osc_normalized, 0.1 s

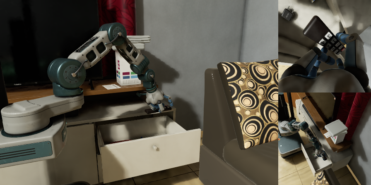R 693 316 245, 40 21 -89, 91 0 41, 32, tips 0 28 121, 59 0 161, 0 79 158, 0 0 151. Camera 230 -733 656, 29 92 -25, 95 -31 -2

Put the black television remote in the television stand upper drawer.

[0.021, -0.007, -0.085, 0.000, 0.000, 0.000, 0.61, 0.000, 0.000, 0.000, 0.000, 0.000, 0.000, 0.000, 0.000, 0.000, 0.000, 0.000, 0.000]
